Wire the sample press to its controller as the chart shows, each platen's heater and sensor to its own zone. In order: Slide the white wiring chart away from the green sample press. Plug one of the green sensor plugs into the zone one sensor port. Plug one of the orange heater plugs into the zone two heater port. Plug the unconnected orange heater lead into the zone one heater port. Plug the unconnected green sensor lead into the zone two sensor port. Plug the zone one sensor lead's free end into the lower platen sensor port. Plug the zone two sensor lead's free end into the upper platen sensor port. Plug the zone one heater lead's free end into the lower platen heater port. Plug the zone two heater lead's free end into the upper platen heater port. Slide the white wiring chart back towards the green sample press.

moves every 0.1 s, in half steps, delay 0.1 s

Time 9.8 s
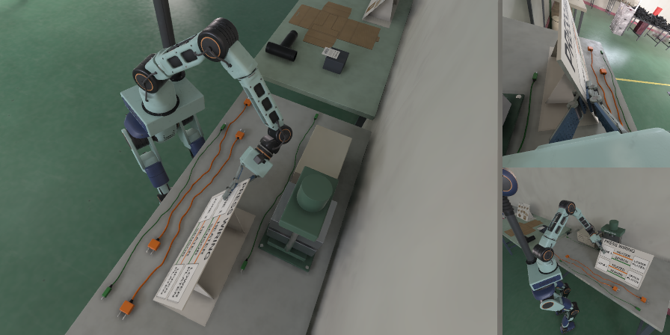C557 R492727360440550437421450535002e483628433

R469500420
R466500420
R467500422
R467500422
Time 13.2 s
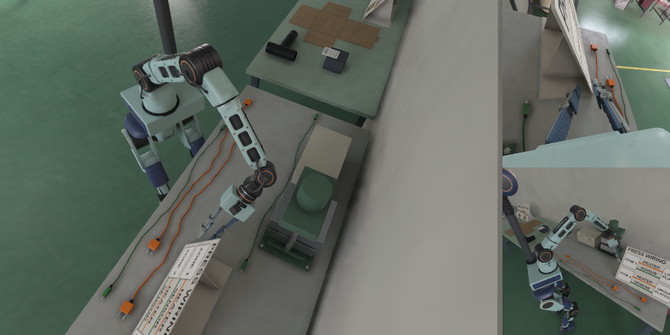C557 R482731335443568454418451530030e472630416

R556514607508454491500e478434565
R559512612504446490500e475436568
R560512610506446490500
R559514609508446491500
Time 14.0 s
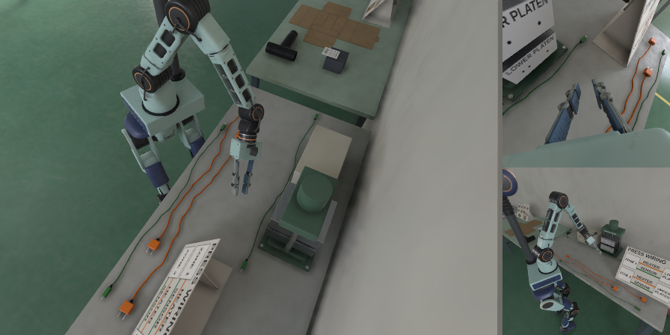C557 R508736382499578437418463456030e463609443

R563514607511446494500
R564514606512444495500
R564514606511444496500
R569514604513444498500
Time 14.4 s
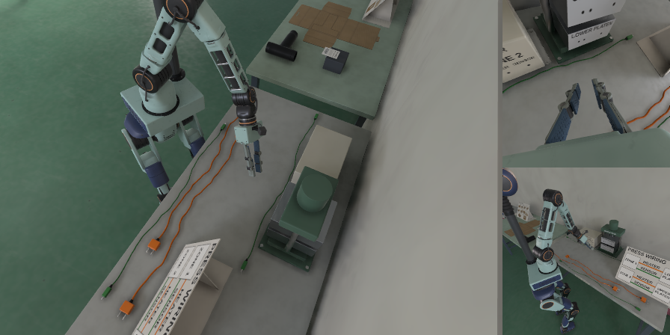C557 R522739406526581448443470424030e461606449

R571512604513444498500
R573512602511444499500
R575512602511444499500
R580512601511444502500
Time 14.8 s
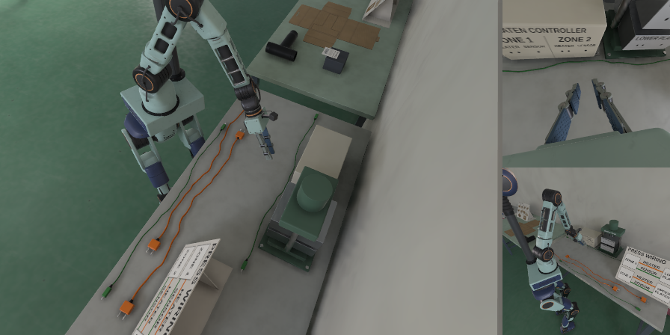C557 R537742428544585470479477405030e463607449

R579510595511446502500
R566508576510456501500
R551504554507466501500
R541504544506472502500
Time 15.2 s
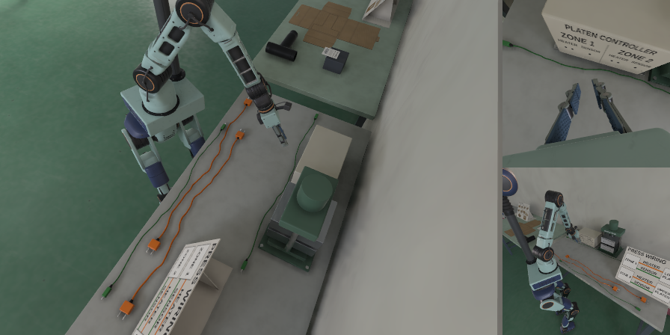C557 R551745445548587490512483402030e469610451

R541504544506472502500e528512556
R549504550504470501500e534518574
R552504556504468501500e537524567
R557504562506466502500e537528545
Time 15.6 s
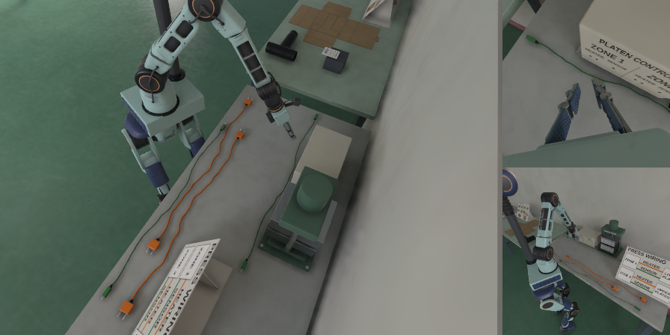C557 R561746456547588505534487407030e476614465

R563508571506458505500e545540531
R574510583506450505500
R582512595508446507500
R584512596506446508500
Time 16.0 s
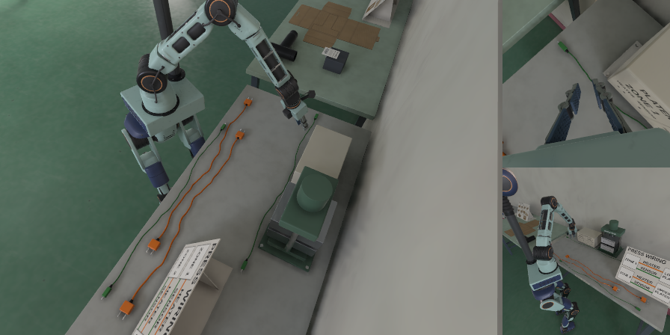C557 R576748474537590524565493424030e488625471

R579510589505446507500
R571510583505450507500
R554508563505462504500
R536506541503476503500
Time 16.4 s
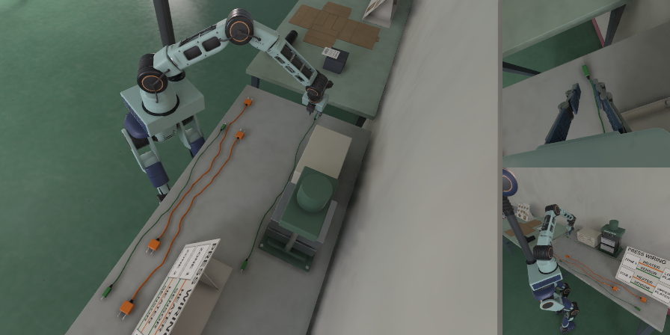C557 R591750491520591536588500452030e501645475

R519500521
R508498507503498497500
R503498503
R503498500501500498500
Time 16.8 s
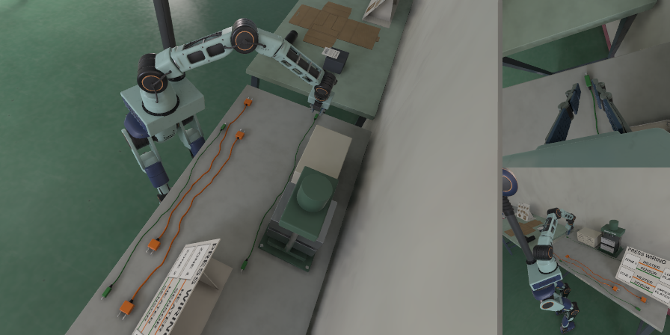C557 R594750494518591538590500457030e502649475

R500500500
hold
hold
hold
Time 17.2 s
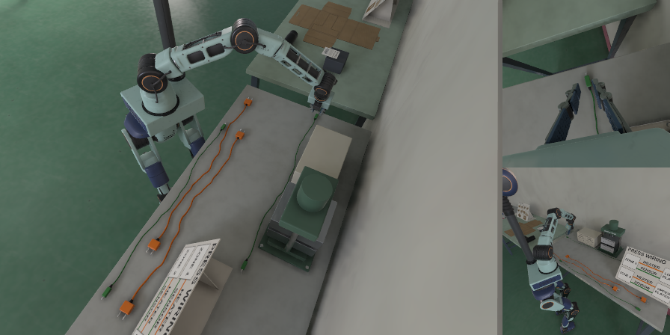C557 R594750494518590539590500457030e502648475

R506512505
R512526510
R512540513498498499500
R511546512
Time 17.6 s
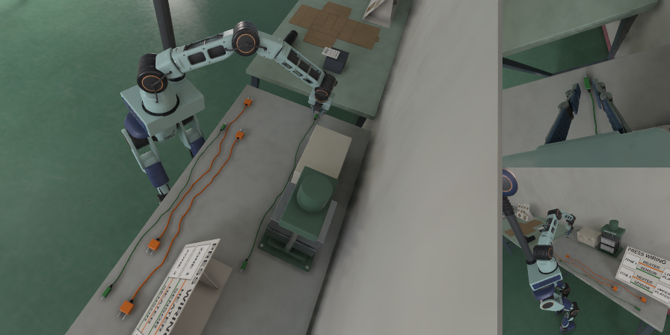C557 R595755495518591538590500457030e504653476

R506540508500500500500
R503530505
R500516503
hold
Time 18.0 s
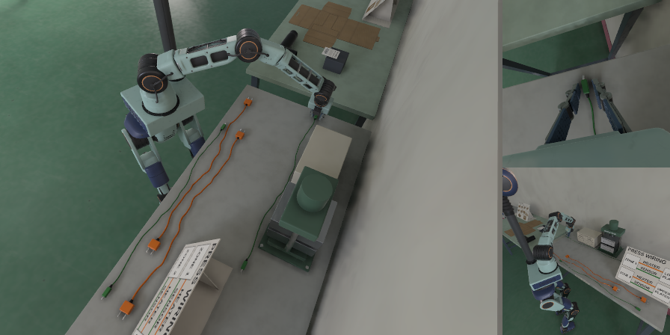C557 R596762497518591538590500457030e506658476

hold
R500500500500500500470
hold
hold
hold
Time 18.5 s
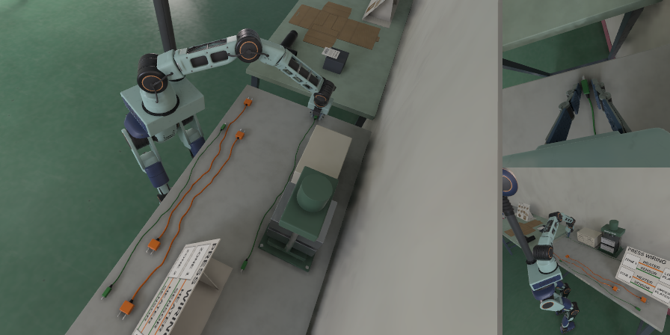C557 R596762497518591538590500457018e506658476

hold
hold
hold
hold
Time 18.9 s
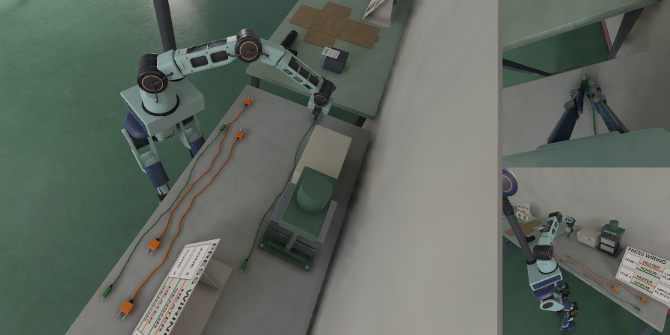C557 R596762497518591538590500457013e506658476

R500486500500508500500
R500472497500518500500
R491460487498532499500e474436512
R477458472499546502500e463418513
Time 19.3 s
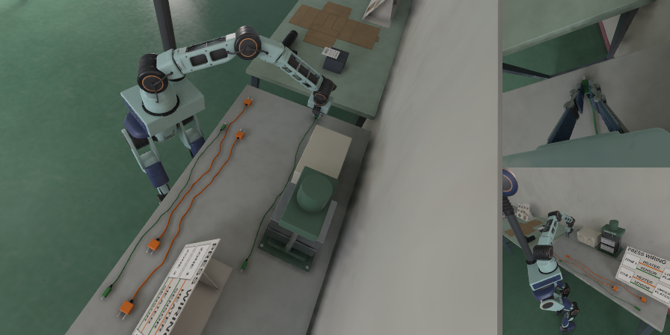C557 R596758496522590537586500449013e503651478

R460470455499552502500
R447486439499554502500
R441496431499554502500
R441496431499552502500
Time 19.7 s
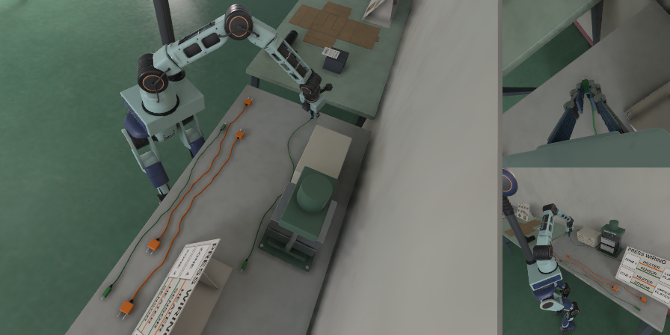C557 R587753485534590525560500420013e494634479

R441498431499554502500
R441498431499554502500
R440498432499552502500
R441498431499554502500
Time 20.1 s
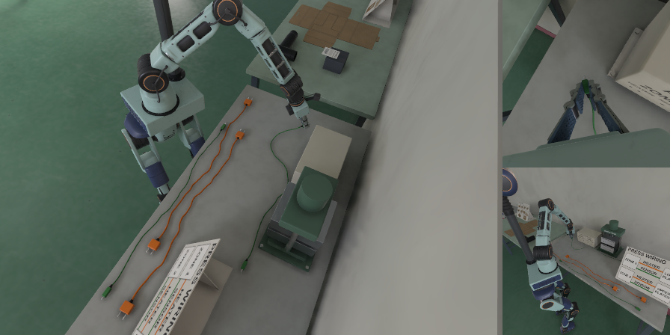C557 R574752470542590510524500403013e486624480

R441498431499554502500
R442498429499554502500e477482517
R449498427499554502500
R459500428499552502500
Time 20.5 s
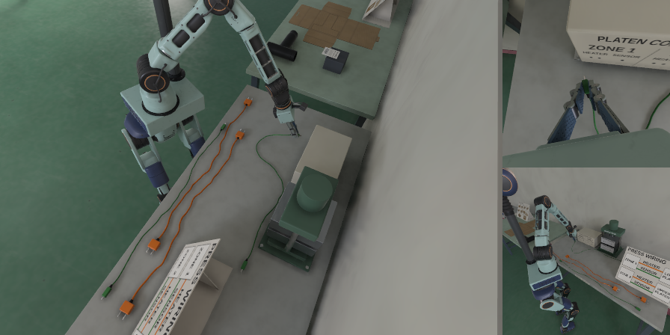C557 R561751455542590493483500401013e481620483

R484502436499540502500
R510504445500528500500
R526506461500516500500
R525506480
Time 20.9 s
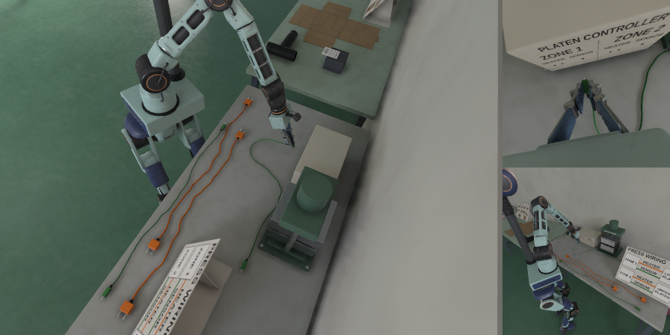C557 R559752442538591482457500410013e484625490

R517502493
hold
hold
hold
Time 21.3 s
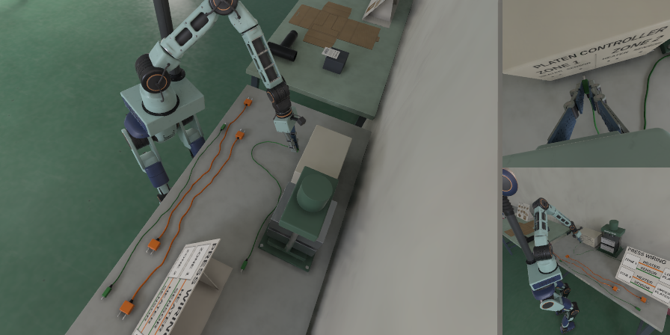C557 R562752440538591481456500410013e485627490

hold
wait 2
R508500499
R517498496
R521498494498500499500
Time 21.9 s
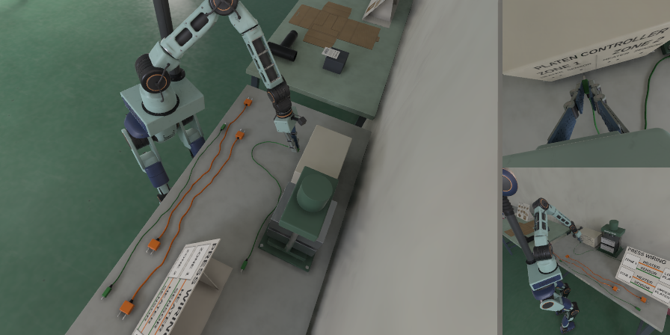C557 R564752440538591481456500410013e486628490

R519498493
R518500492
R519500490
R520498489
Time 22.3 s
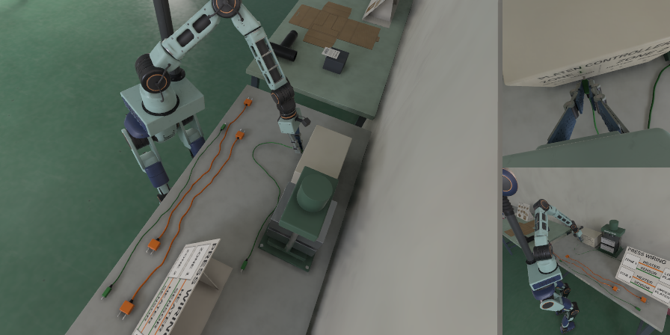C557 R567752439538591481456500410013e488631491

R523498488
R522498490
R514498493
R505498497
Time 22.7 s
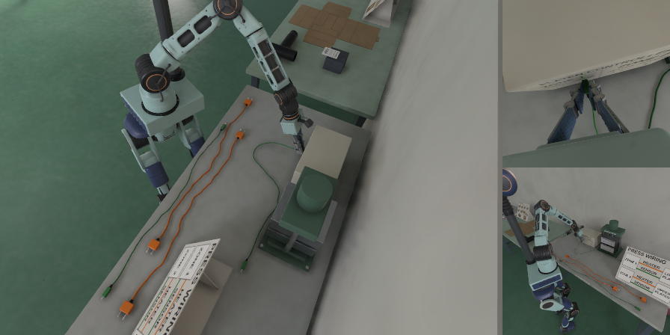C557 R569752438537591482457500410013e489632491

R500498500
R496498502
R496498502
hold
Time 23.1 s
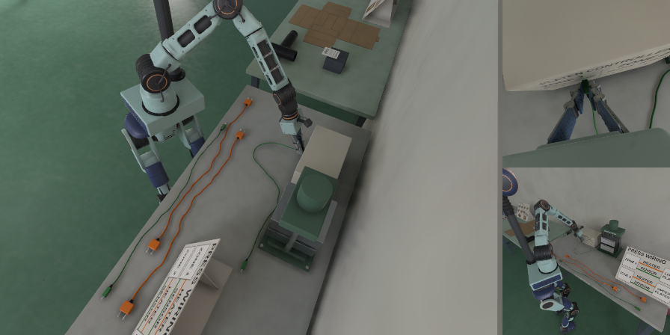C557 R569752438539590481456500410013e488631491

R496498502
hold
hold
R500500500
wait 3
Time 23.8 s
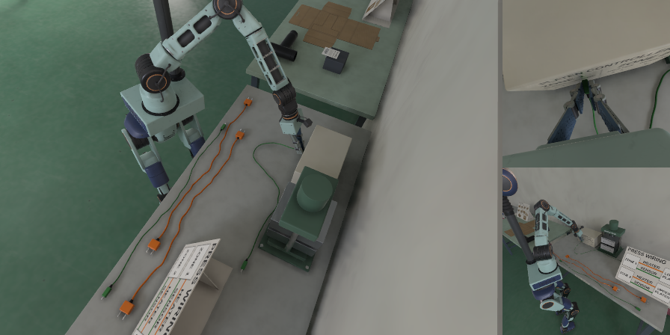C557 R569752438539590481456500410013e488631491

R499500502500500500516
hold
hold
R500500500
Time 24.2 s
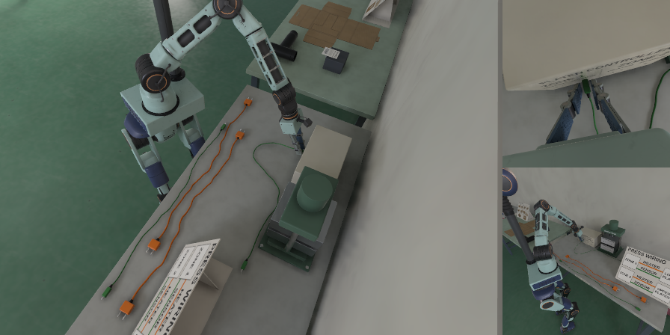C557 R569752438539590481456500410029e488631491

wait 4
R501500498
hold
hold
hold
R492486503
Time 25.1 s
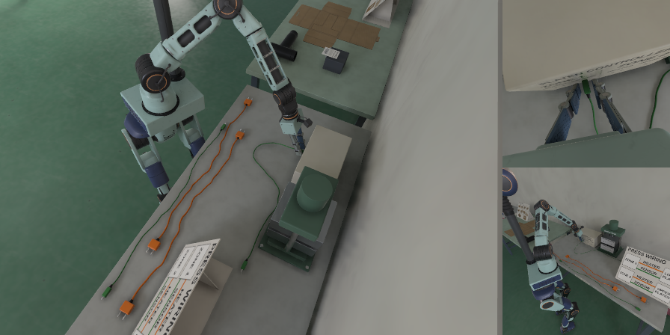C557 R569752438539590481456500410029e489631491

R482470508500498500500
R470456519500486500500
R461456527502472501504
R456472533502458501500
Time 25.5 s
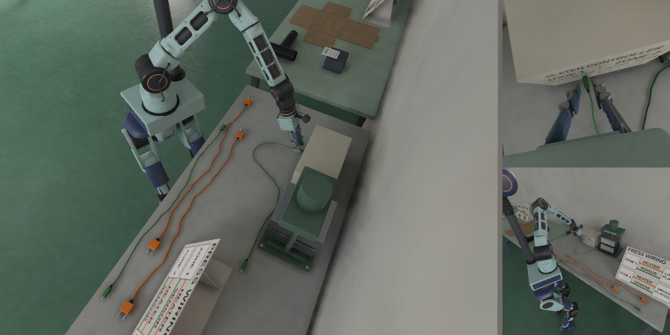C557 R564745441540590484463500407029e481622489

R453488536502448501505
R455494537502444501500
R455496537502442501503
R455498537502442501500
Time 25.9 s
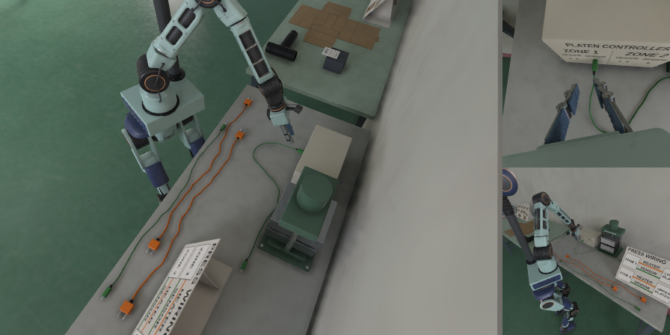C557 R554742449543590500500500400037e473612473

R453496539502442501500
R453496539502442501500
R453496539500442500505
R455498537502444501500
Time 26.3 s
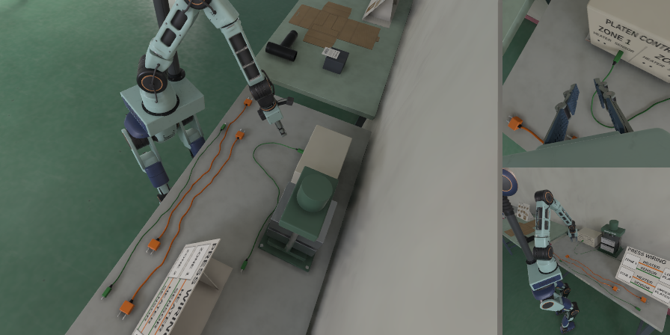C557 R544741457539591518542500409041e468608467

R455498537502444501503
R452498538502442501500
R453496536502444501500
R462496528500454500500
